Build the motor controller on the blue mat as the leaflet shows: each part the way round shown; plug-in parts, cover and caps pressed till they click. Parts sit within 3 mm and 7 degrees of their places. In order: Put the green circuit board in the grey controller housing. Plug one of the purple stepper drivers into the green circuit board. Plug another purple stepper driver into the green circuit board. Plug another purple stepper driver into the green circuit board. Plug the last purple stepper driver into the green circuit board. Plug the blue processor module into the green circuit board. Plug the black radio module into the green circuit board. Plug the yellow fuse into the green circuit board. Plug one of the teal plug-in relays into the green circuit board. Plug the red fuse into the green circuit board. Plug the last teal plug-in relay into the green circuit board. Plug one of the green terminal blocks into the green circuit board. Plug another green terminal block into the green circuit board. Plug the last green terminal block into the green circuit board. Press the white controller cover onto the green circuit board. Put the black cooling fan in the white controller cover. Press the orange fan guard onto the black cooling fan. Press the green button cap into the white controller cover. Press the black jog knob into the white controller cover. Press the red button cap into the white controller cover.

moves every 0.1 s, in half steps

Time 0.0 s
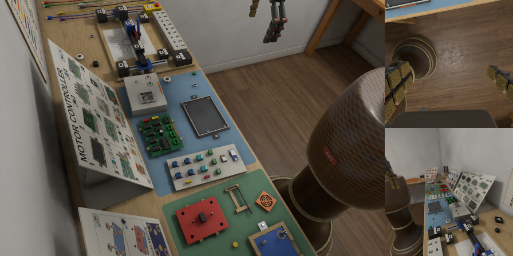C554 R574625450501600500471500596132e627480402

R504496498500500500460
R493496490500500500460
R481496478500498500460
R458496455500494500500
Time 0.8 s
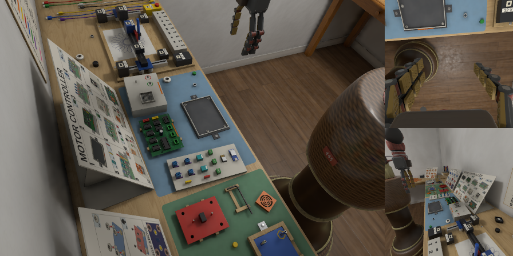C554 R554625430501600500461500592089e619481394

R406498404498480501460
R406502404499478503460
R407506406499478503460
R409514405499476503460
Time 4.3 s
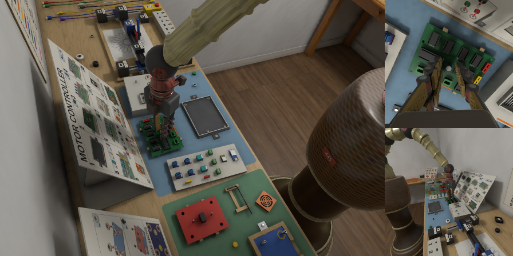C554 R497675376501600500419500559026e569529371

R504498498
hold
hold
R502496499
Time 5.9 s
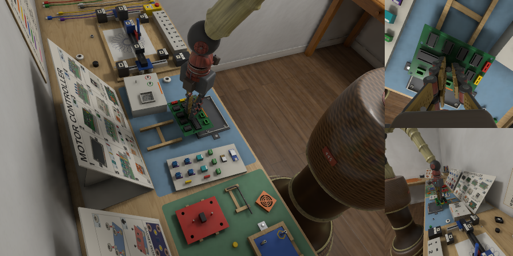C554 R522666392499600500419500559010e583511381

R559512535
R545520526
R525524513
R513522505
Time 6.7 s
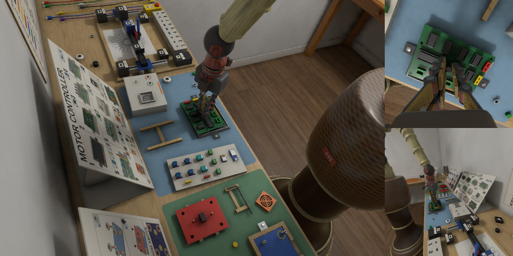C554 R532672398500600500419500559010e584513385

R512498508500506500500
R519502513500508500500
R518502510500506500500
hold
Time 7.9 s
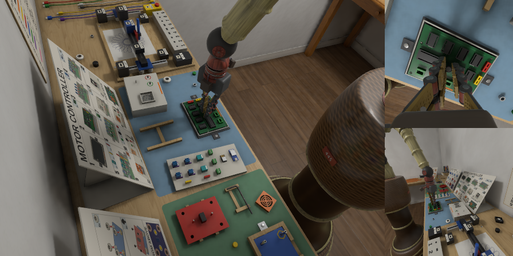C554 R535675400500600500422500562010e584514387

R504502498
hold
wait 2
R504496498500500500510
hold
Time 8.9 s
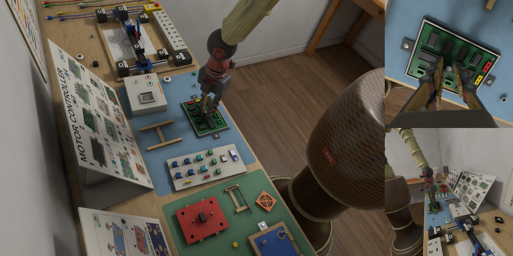C554 R535676400500600500422500562020e584515387

hold
hold
R502478495500498500500
R498458486501490502500
R487448456501474502500
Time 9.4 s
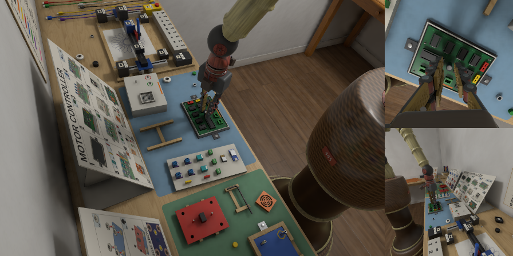C554 R534671398500600500419500558020e585512386

R478454422500458500500
R470468399500444500500
R467482392500436500500
R468494389500432500500
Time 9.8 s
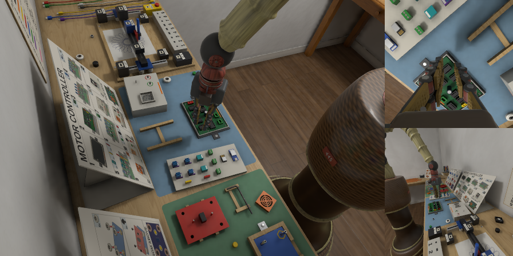C554 R528666378500600501402500521020e585508374

R467496392500432500500
R471498397498436501500
R473500405498444501500
R480506421498458501500
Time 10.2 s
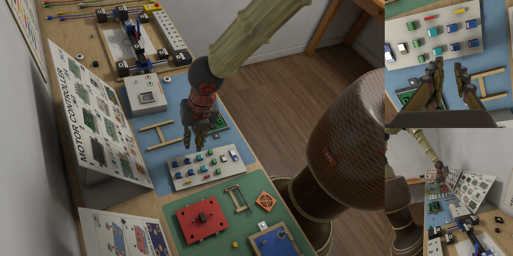C554 R521666357500600501402501478020e582511362

R482512440498470501500
R491520465498482501500
R495520485
R501512497498498501500
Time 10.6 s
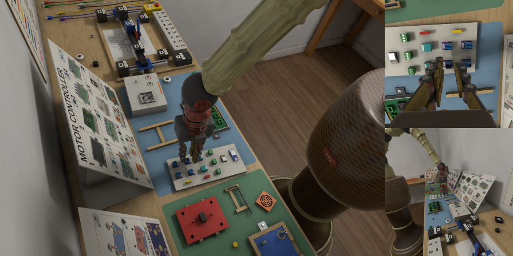C554 R519671350500600500405500467020e580515356

hold
hold
hold
R503506501
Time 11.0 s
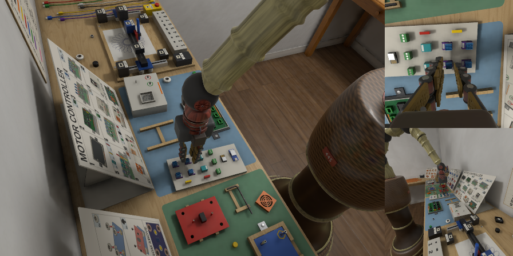C554 R519671351500600500405500467020e579516357

R501516502
R503522503
R501518502500500500487
R503512501
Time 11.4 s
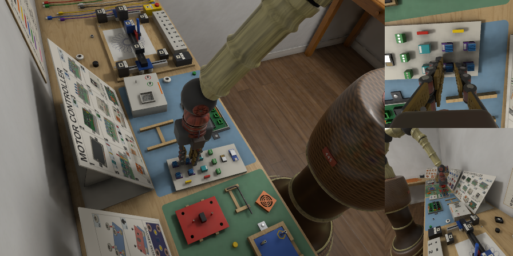C554 R519675351500600500405500467020e578519357

hold
hold
hold
hold
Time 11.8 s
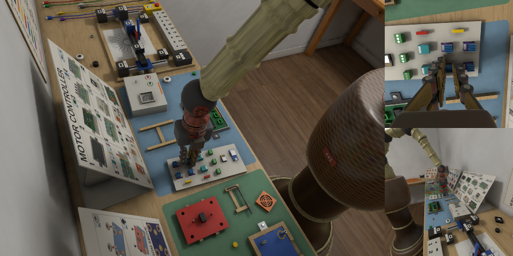C554 R519676351500600500405500467013e577519357

hold
hold
hold
R503488501
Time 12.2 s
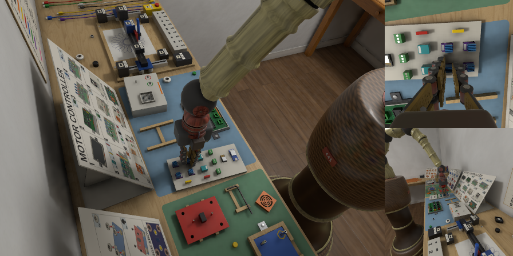C554 R519676351500600500405500467012e577519357

R502476504
R502456514
R503442531500498500500
R506444563
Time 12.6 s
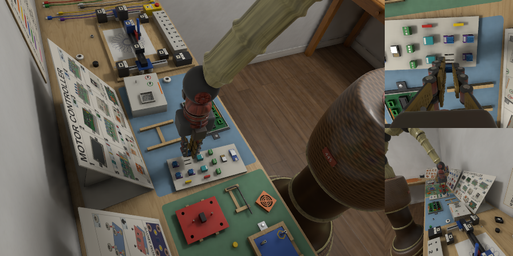C554 R519667355500600500406500467012e581514359

R508456595500496500500
R507474613500496500500
R509488619502494499500
R509496617502494499500
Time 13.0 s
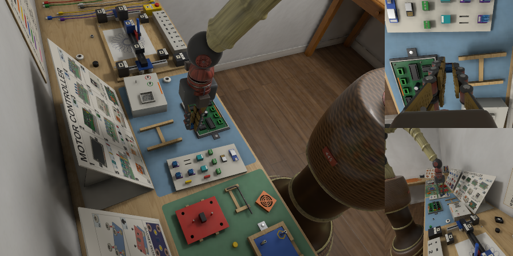C554 R521663378500600499407500463012e583509371

R508498615
R509504608503496501500
R509512599503496501500
R508524577503496501500
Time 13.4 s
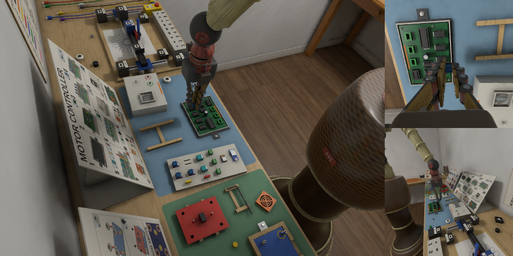C554 R522665400500600499408500461012e584511384

R506532557
R506534528
R504526509
R502512499
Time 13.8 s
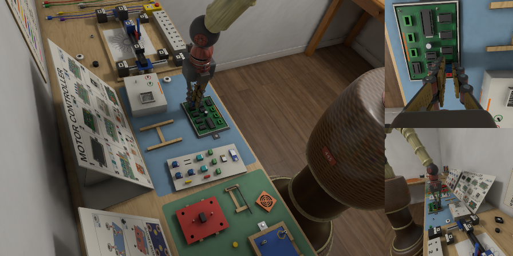C554 R522672405500600500408500460012e582517389

hold
hold
R504496500
hold
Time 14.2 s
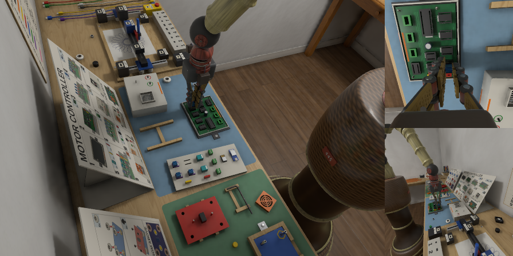C554 R522672406500600500408500460012e582517389

hold
R502500499500498500500
R502502499
R502504499500498500500
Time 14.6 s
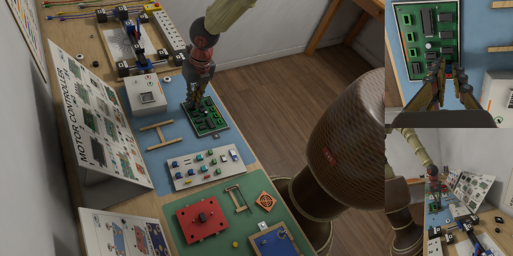C554 R522672406500600500409500459012e581517389

R502502499
R504504498
R504506498
R505510498
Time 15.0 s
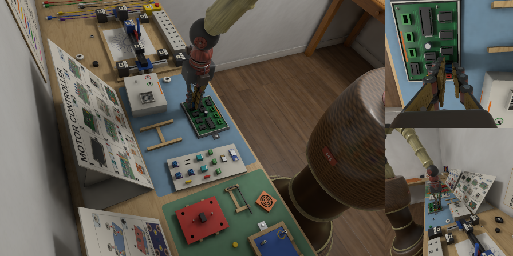C554 R522673406500600500409500459012e581518389

R505516498
R508522499
R508526499
hold
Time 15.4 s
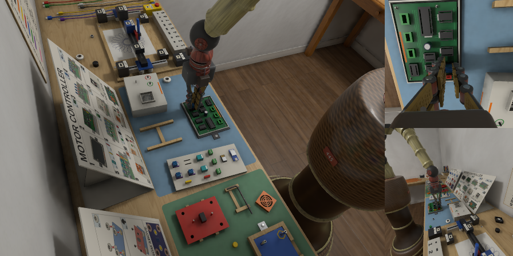C554 R522675406499600500409499459012e580519390

hold
R507512497
R505506498
R504500498
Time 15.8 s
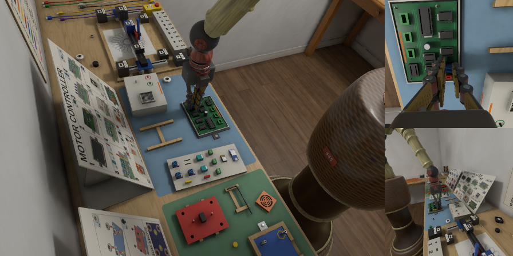C554 R522675406499600500409499459012e580520389

R504496498
hold
hold
hold
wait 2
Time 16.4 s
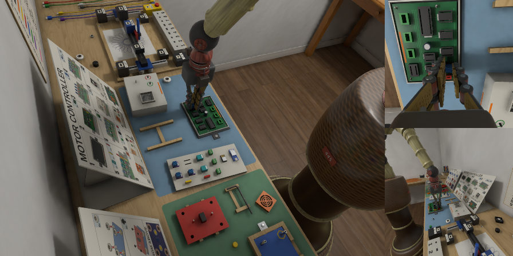C554 R522675406500600500409500459012e581519389

R505496498
hold
hold
R504496498500500500510
R504496498500500500507
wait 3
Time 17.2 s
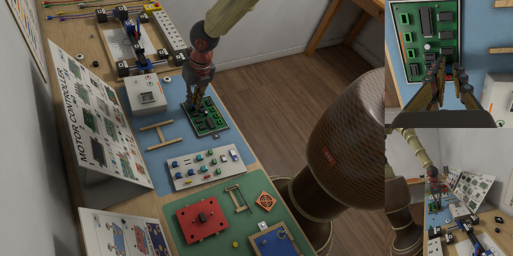C554 R523675405499600500409499459016e581519389

hold
R502496499
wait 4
R502496499
hold
hold
R500478496500500500503
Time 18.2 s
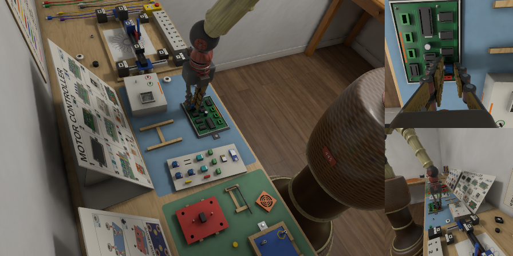C554 R523674406500600500409500459019e581519389

R499460487500500500503
R492450458500502500503
R490456423500502500503
R480468402500502500500
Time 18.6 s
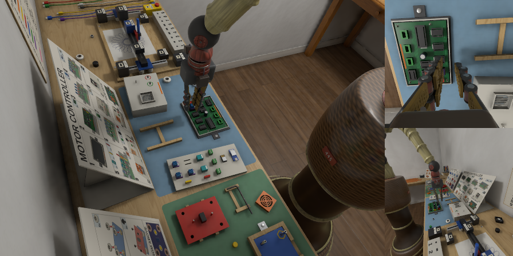C554 R520666395499600500408499460022e583513384

R479484393500504500500
R479496393499504498500
R480496393497504499500
R480496393498504501500
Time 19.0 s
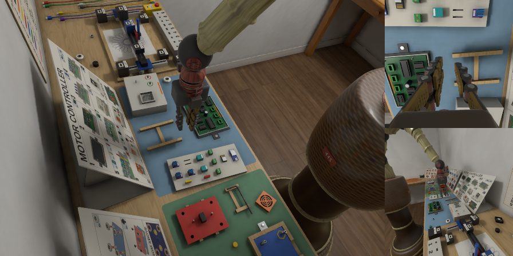C554 R515665373500600500407500463022e581513371

R480496393498504501500
R481500399500504500500
R483502409498504501500
R484510426
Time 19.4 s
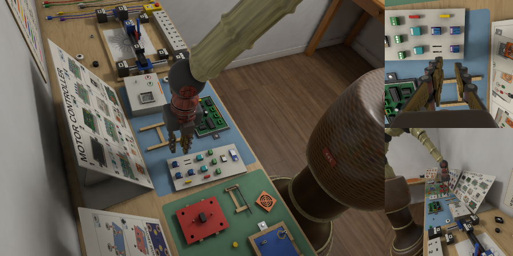C554 R511666353500600501406500465022e579515359

R491518447498502501500
R496522471
R501520487
R502512499
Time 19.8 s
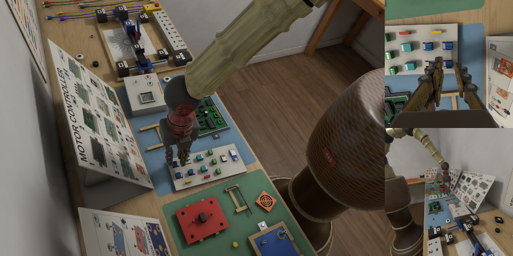C554 R510671347500600500406500466022e576520355

hold
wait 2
R502496499
hold
R503502501
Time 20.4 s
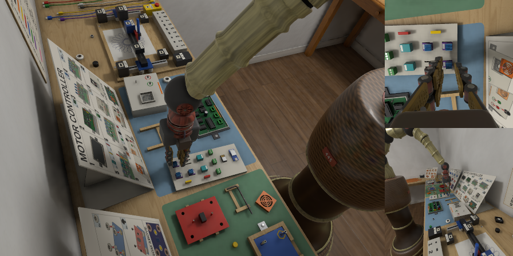C554 R509671347500600500406500466022e576520355

R503512501
R503520501
R501522502
R503516501500500500485
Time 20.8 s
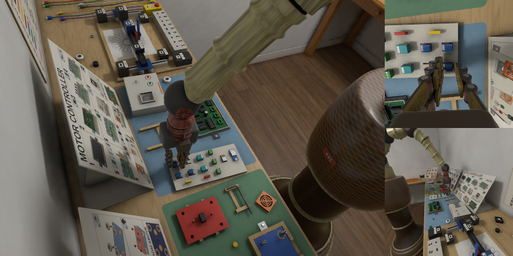C554 R509675348500600500406500466022e575523355

R503506501
hold
hold
hold
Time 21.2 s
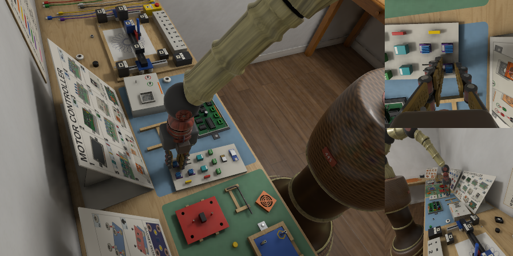C554 R509676348500600500406500466021e574524355

hold
hold
hold
hold
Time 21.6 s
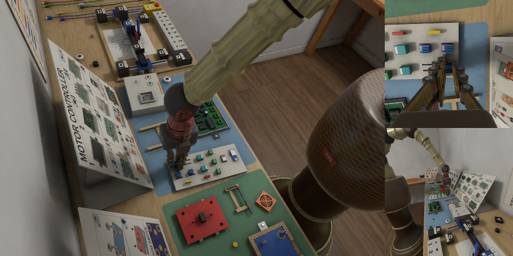C554 R509676348500600500406500466012e574524355

hold
hold
R501498502
hold
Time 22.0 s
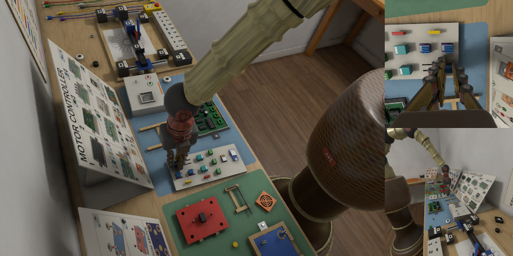C554 R509676348500600500406500466012e574524355

hold
R503498501
hold
R503496501
R503488501
R503478503
R506458513
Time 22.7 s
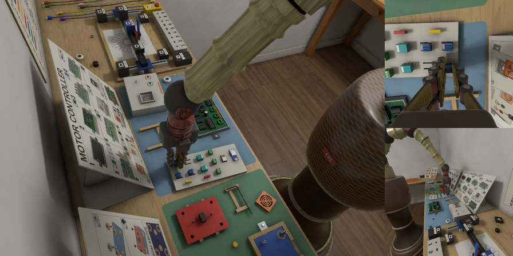C554 R510674348500600500406500466012e575523355

R511442530
R519442562500498500500
R529456588499496498500
R534474605499496498500
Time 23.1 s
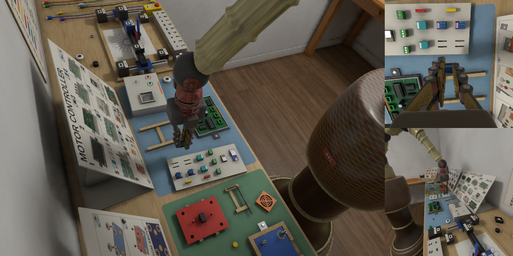C554 R514664362500600499407500464012e580514362

R535486612502496499500
R537496611502496499500
R535498607502496499500
R533504603502496499500
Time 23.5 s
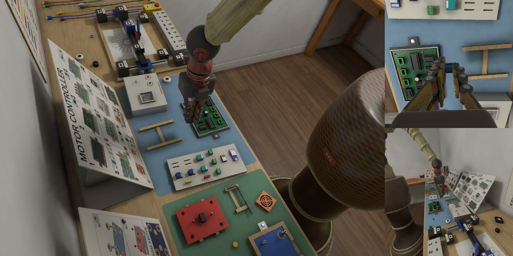C554 R521663384500600499408500461012e583510375

R529512594
R525524574503498501500
R518532551503498501500
R511532526
